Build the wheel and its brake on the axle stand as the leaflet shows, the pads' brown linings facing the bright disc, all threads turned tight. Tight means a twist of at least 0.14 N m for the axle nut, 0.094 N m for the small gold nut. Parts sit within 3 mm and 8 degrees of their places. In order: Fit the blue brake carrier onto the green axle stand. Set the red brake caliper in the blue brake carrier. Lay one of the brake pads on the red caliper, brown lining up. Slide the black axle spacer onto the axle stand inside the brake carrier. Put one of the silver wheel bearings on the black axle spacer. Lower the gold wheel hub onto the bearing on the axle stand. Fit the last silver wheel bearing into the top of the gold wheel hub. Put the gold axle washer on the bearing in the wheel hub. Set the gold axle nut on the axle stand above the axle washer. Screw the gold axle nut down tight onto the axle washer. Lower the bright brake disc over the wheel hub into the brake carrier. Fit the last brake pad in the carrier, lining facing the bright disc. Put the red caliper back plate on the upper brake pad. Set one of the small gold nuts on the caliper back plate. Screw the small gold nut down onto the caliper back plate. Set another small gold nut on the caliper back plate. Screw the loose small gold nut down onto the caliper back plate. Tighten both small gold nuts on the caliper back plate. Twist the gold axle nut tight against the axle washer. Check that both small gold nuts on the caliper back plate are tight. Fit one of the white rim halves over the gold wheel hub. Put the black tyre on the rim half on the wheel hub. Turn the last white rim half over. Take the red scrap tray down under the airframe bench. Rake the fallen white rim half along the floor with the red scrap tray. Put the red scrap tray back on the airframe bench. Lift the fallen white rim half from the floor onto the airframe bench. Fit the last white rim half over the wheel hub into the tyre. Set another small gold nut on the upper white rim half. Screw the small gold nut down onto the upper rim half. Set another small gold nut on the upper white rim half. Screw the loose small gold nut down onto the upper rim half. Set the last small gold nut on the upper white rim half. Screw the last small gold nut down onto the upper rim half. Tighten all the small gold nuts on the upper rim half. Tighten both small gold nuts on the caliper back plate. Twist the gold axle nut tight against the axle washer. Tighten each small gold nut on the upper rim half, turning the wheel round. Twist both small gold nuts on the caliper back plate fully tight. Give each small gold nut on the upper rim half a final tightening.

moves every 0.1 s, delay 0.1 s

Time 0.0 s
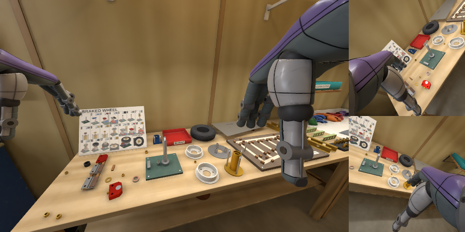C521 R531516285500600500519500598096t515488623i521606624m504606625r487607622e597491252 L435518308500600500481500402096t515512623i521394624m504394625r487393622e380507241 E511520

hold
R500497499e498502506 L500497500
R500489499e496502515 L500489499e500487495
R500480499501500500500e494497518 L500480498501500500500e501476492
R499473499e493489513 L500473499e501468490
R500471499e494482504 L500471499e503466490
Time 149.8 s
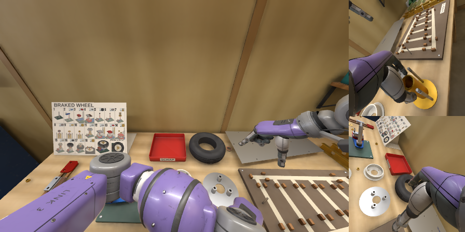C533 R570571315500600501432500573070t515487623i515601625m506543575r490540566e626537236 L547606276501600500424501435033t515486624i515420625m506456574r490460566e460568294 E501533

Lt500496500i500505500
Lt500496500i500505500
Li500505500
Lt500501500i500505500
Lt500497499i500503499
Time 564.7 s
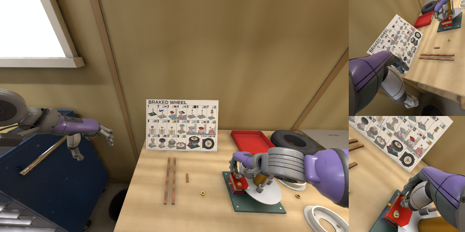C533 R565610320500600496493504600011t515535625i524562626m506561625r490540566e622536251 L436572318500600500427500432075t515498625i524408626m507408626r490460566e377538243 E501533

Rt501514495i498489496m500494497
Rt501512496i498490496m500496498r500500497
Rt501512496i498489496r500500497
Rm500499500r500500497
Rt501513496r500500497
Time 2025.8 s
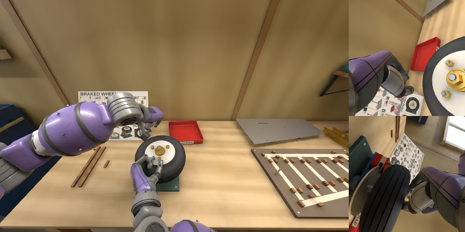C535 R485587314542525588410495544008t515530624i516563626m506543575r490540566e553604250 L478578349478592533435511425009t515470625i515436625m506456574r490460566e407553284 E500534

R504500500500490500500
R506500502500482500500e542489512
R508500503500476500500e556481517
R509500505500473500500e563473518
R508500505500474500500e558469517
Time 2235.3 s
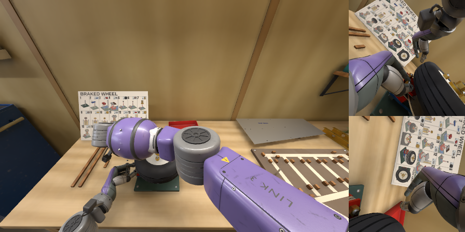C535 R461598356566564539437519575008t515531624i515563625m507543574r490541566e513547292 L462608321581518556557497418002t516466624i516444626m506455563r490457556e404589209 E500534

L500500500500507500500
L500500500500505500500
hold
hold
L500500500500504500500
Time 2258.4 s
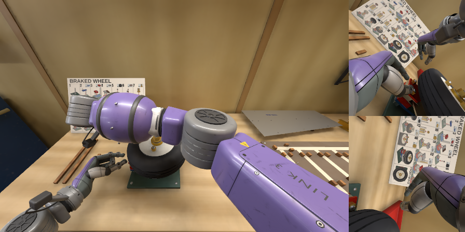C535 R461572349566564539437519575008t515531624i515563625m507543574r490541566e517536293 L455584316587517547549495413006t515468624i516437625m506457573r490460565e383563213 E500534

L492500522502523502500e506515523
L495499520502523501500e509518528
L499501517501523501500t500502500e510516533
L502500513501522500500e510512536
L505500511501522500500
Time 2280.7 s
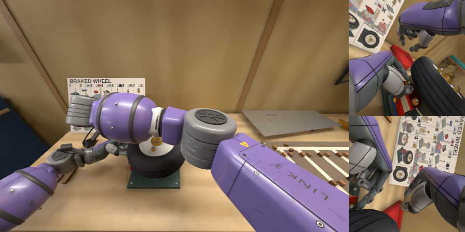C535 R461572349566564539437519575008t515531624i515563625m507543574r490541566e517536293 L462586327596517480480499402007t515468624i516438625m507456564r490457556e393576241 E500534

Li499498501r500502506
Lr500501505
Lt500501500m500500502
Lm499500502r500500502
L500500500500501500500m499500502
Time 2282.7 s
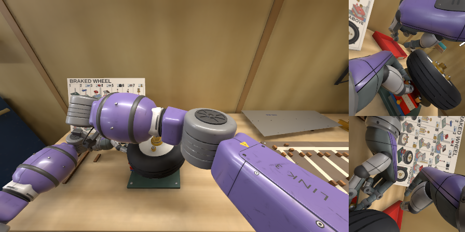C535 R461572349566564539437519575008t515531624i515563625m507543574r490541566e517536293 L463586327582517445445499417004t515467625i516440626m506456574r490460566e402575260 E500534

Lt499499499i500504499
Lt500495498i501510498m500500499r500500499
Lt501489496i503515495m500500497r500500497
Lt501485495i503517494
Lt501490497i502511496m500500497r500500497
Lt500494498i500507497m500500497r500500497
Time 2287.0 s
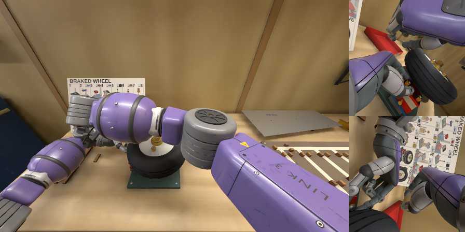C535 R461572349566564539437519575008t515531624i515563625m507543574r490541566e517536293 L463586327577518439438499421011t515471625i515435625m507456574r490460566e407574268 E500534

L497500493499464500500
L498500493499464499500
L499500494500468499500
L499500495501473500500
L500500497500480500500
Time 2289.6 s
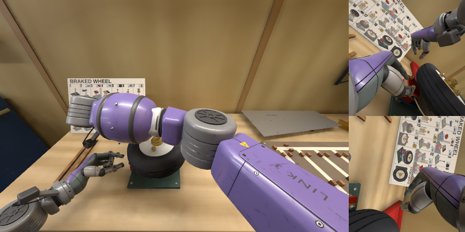C535 R461573349566564539437519575008t515531624i515563625m507543574r490541566e517536293 L455585313593518533533500406011t515471625i515435625m507456574r490460566e384565210 E500534

L509501500500491499500
L509501499500490500500
L507501499500491500500
L505501499500494500500
hold
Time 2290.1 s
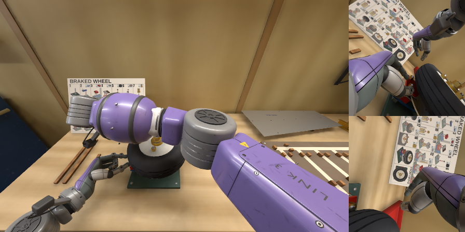C535 R461573349566564539437519575008t515531624i515563625m507543574r490541566e517536293 L458585313586517548548500412011t515471625i515435625m507456574r490460566e384565212 E500534

L500501500
hold
hold
L502501501
L505501503499500500500
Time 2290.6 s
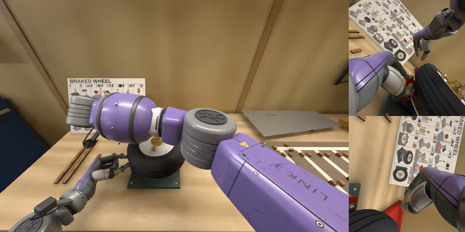C535 R461573349566564539437519575008t515531624i515563625m507543574r490541566e517536293 L459585313586517548549500413011t515471625i515435625m507456574r490460566e384565212 E500534

L507502504
L507502504499500500500
L505502503
L504501502
hold
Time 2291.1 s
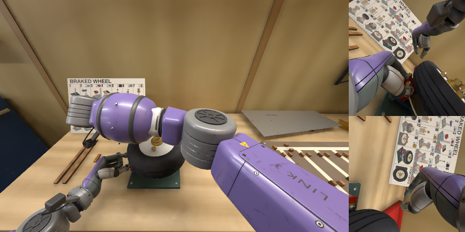C535 R461573349566564539437519575008t515531624i515563625m507543574r490541566e517536293 L462586315586518548549499413011t515471625i515435625m507456574r490460566e384566216 E500534

hold
L500500500
hold
Lt500496500i500502500
Lt500494500i500504500
L501499500i500504500
Lt500495500i501504500
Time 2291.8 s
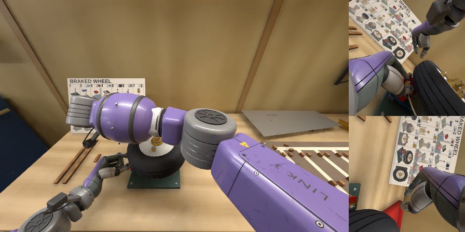C535 R461573349566564539437519575008t515531624i515563625m507543574r490541566e517536293 L462586315586518548549499413005t515467625i515438625m507456574r490460566e384567217 E500534

Lt500495500i501504500
Lt500500499i500505500
Lt500495498i500503499
Lt501490497i501508497m500500498r500500498
Lt501484495i502512495m500500497r500500497
Li502513495m500500497r500500497
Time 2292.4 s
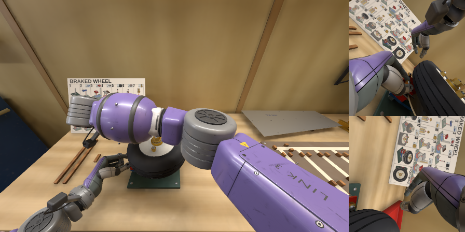C535 R461573349566564539437519575008t515531624i515563625m507543574r490541566e517536293 L462586315586518548549499413002t515465624i516441625m507456574r490460565e384567217 E500534

Lm500500497r500500497
Lt502485495m500500497r500500497
Lm500500497r500500497
Lm500500497r500499497
hold
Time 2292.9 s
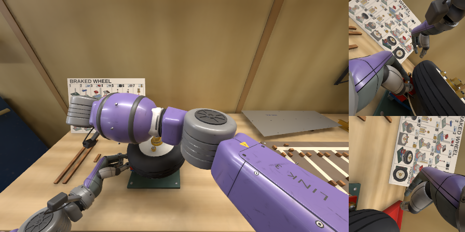C535 R461573349566564539437519575008t515531624i515563625m507543574r490541566e517536293 L462586315586518548549499413000t515464624i516441625m507456569r490459560e384567217 E500534

Lm500500497r500499497
L500500501500501499500
L499500501500503499500m500500497r500499498
L499500501500507500500
L499500502500512500500
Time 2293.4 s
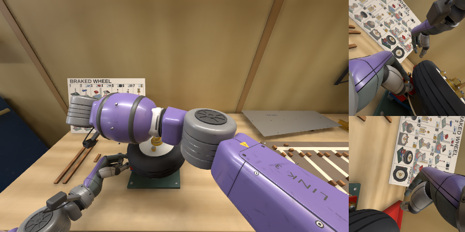C535 R461573349566564539437519575008t515531624i515563625m507543574r490541566e517536293 L462586315587517546546499411001t515464624i516442625m507456564r490458556e384567217 E500534

L499500503500515500500m500499498r500499500
L499500503500513500500
L499500502500510500500
hold
hold
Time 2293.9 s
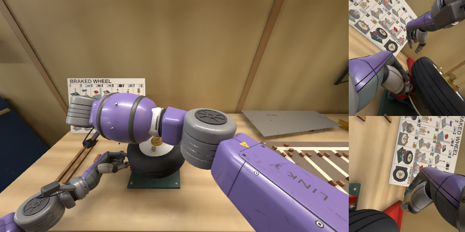C535 R461573349566564539437519575008t515531624i515563625m507543574r490541566e517536293 L462586315595517526527499404001t515464624i516442625m507455562r490457556e384566218 E500534

hold
L500500500500503500500
L499500501500506500500
L499500502500509500500
L499500502500510500500
L500500502500509500500
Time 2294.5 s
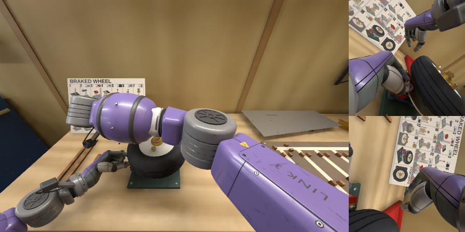C535 R461573349566564539437519575008t515531624i515563625m507543574r490541566e517536293 L462586316597517519519499402002t515465625i516442625m507455562r490457556e385568219 E500534

L500499501500507500500
hold
hold
hold
L500500501500504500500t502478492i503518493m500500501
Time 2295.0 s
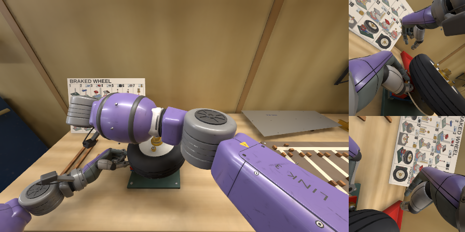C535 R461573349566564539437519575008t515531624i515563625m507543574r490541566e517536293 L462586316598517509510499400002t515465625i516442625m507455562r490457556e385569221 E500534

L500500502500509500500t502475490i504521491e500501511
L500500503500514500500
L500500503500517501500
L500500503500515500500
L500500502500511500500
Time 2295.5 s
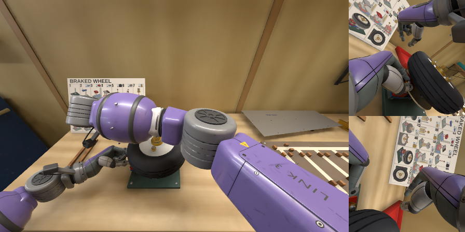C535 R461572349566564539437519575008t515531624i515563625m507543574r490541566e517536293 L462586316598517492492499400000t515464624i516442625m507455563r490457556e386570227 E500534

L500500501500506500500
hold
hold
Lt502481493i503516494
L499500500500498500500t501494498i501506498
L499500499500496500500t500501500i500499500
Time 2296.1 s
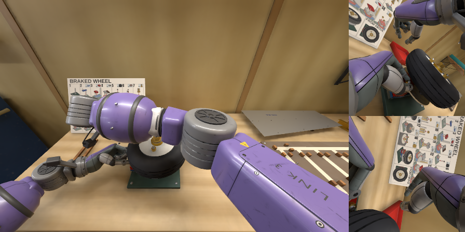C535 R461572349566564539437519575008t515531624i515563625m507543574r490541566e517536293 L462586316597517482482498402001t515464624i516442625m507455563r490457556e387571231 E500534

L500499498500493500500i499499500
L500500498500492500500t500501500i500499500
L500500498500490500500t500502500i500498500
L501500497500483500500t500503500
L501501496500475500500
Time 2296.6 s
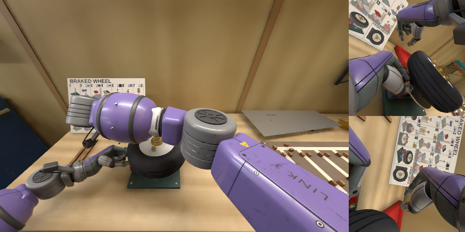C535 R461572349566564539437519575008t515531624i515563625m507543574r490541566e517536293 L462586316598517494494498400005t515466625i516439625m507455563r490457556e386570226 E500534

L502500494500468500500t500503500m500500502r500501502
L503499494501464500500t500502500i499500500m500503504r500501505e495489487
L503499494501462500500t500501500m500501504r500501505e505508493
L503501495500460500500i499499500m500502505r500501505e522536492
L503502495499465500500m499500506r500501505e534549491
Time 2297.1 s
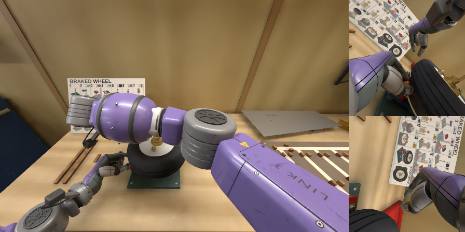C535 R461573349566564539437519576008t515531624i515563625m507543574r490541566e517536293 L463586315586517547548499412008t515470625i515437625m507457567r490458560e384567217 E500534

L504501496499473500500m499500505r500502504e539549492
L503501498500481500500m499499504
L502500500500488500500m500499502
L501500501500494500500
hold
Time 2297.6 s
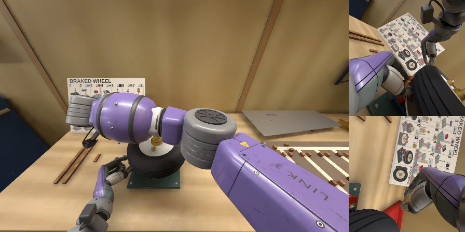C535 R461572349566564539437519575008t515531624i515563625m507543574r490541566e517536293 L463586314558518580581499442009t515470625i515436625m506457573r490460565e400587214 E500534

hold
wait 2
Lt500495500i500504500r500500501
Lt500494500
Lt500494500i500505500
L499500500t500494499i500505500
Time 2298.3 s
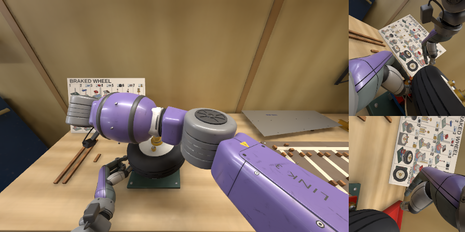C535 R461572349566564539437519575008t515531624i515563625m507543574r490541566e517536293 L463586315556518581582499443005t515467625i515439625m506456574r490460566e401588214 E500534

Lt500497499i500502499
Lt501492497i501506497m500500499r500500499
Lt501487496i502511496m500500497r500500497
Lt501484494i502513495
Lt501485495m500500497r500500497
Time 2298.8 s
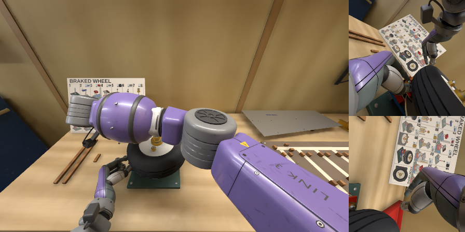C535 R461572349566564539437519575008t515531624i515563625m507543574r490541566e517536293 L463586315556518581582499443001t515465624i516441625m506456572r490460564e401588214 E500534

Lm500500497r500500497
Lm500500497r500500497
Lt501490497i501508498m500500497r500500497
Lt501491497i501507498m500500497r500499497
Lt501492498i501506499m500500497r500499497
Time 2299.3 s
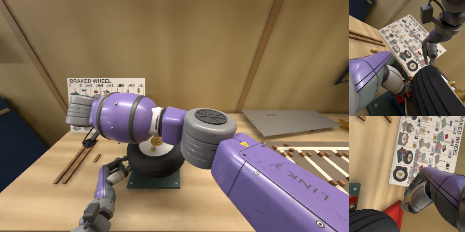C535 R461572349566564539437519575008t515531624i515563625m507543574r490541566e517536293 L463586315556518581582499443001t515465624i516441625m507456568r490460560e401588214 E500534

Lt501493498i501505498m500500497
Lt501491498i501507498r500499499
L500500500500501500500t501490497i501508497m500499498
L500500500500502500500r500499499
L499500501500504500500r500499499
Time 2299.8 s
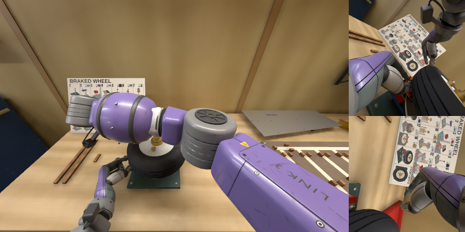C535 R461572349566564539437519575008t515531624i515563625m507543574r490541566e517536293 L463586315557518580582499442002t515465625i516441625m507455564r490458557e401587214 E500534

L499500501500506500500
L498500501500509500500
L498500501500511500500
L498499501500511500500
L498500501500512500500t501487496i502510497m500500499
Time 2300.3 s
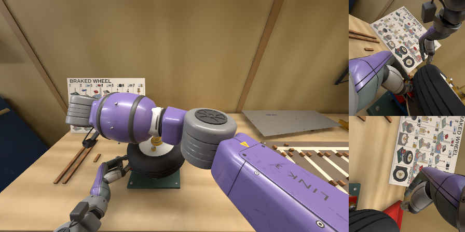C535 R461572349566564539437519575008t515531624i515563625m507543574r490541566e517536293 L463586315568518571573499431002t515465625i516441625m507455563r490457556e394580215 E500534

L498500501500512500500t500489497i501508498
L499500501500512500500
L499500501500511500500
L499500502500511500500
L499499501500509500500t501487495i502511496
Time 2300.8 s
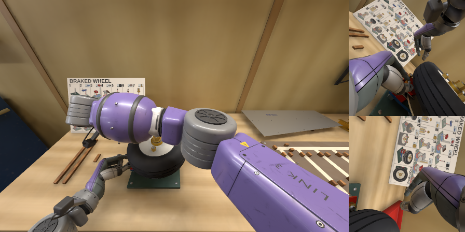C535 R461572349566564539437519575008t515531624i515563625m507543574r490541566e517536293 L463586315581517556557499418003t515465625i516441625m507455562r490457556e386570217 E500534

L498499501500508500500t501485495i502514495
Lt502483494i503516494
Lt501482493i503517493
Lt502480492i504519492
Lt502479492i503520492
Lt501484494i501515494
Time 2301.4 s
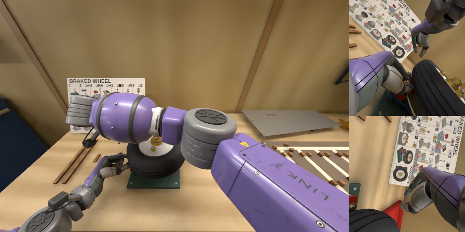C535 R461572349566564539437519575008t515531624i515563625m507543574r490541566e517536293 L463586315586517548549498413000t515463624i518442625m507455562r490457556e384566218 E500534

Lt500495499i500505499
Lt500501500i500499500
Lt500501500i500499500
Lt500501500i500498500
Lt500501500i500498500
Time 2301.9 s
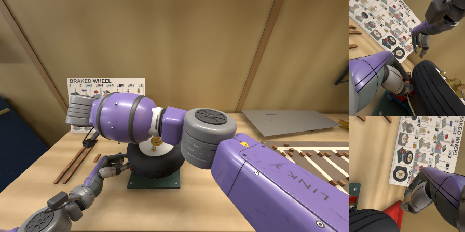C535 R461572349566564539437519575008t515531624i515563625m507543574r490541566e517536293 L463586315586517548549498413005t515467625i516439626m507455562r490457556e384566218 E500534

Lt501501499i500498499
Lt501501499
Li500500499
Li500501500
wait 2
L500500500500499500500
L501500499500494500500
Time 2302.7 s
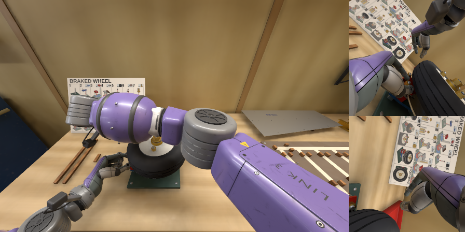C535 R461572349566564539437519575008t515531624i515563625m507543574r490541566e517536293 L462586315586517548549498413007t515469624i516438625m507455562r490457556e384566218 E500534

L502500498500487500500
L503499497500479500500
L503500496500473500500t500501500i500499500m500501503r500501503
L504500496500475500500m500501505r500501504
L503500498500482500500
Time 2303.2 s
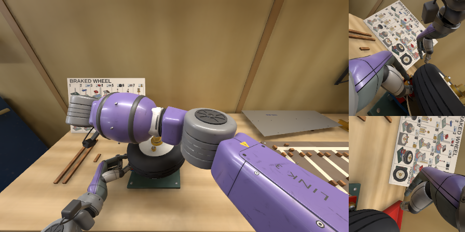C535 R461572349566564539437519575008t515531624i515563625m507543574r490541566e517536293 L463586315569517570571498430007t515469624i516438625m507455563r490458557e391577216 E500534

L502500499500490500500
Lt500501501
hold
hold
Lt500497500i499500501m499500507r500501506
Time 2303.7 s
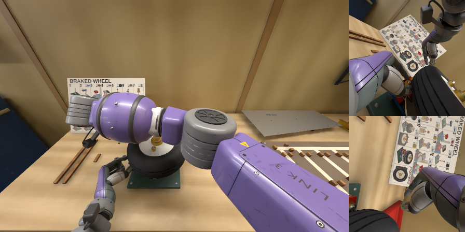C535 R461572349566564539437519575008t515531624i515563625m507543574r490541566e517536293 L463586314556518581582498443008t514469625i516437625m507456567r490458560e401587214 E500534

Lt501494500i500502501
Lt501494500i500504501
L499501500t501494500i501506500m500500502
Lt500499499i500507499
Lt501492497i501508497
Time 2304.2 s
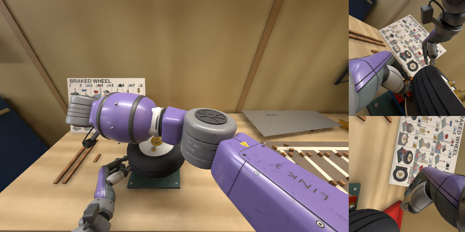C535 R461572349566564539437519575008t515531624i515563625m507543574r490541566e517536293 L463586314556518581582498443002t515465625i516440626m506456574r490459566e401587214 E500534

L500500501t502479492i503519492m500500497r500500498
Lt504467485i506529485r500500497
Lt504465483i506531484m500500497r500500497
Lt504465483m500500497r500500497
Lm500500497r500500497
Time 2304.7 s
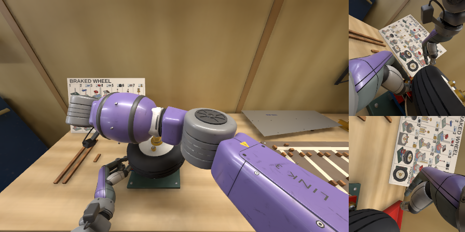C535 R461572349566564539437519575008t515531624i515563625m507543574r490541566e517536293 L463586315556518581582498443000t515464624i516443625m506456571r490459563e401587214 E500534

Lm500500497r500500497
Lm500500497r500500497
hold
Lm500500497r500499497
hold
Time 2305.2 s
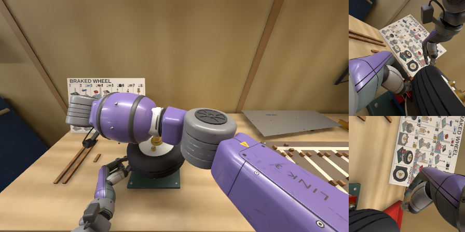C535 R461572349566564539437519575008t515531624i515563625m507543574r490541566e517536293 L463586315556518581582498443000t515464624i516443625m506456567r490459559e401587214 E500534

Lm500500497
Lr500499499
hold
hold
L499500500500504500500
L498500501500509500500
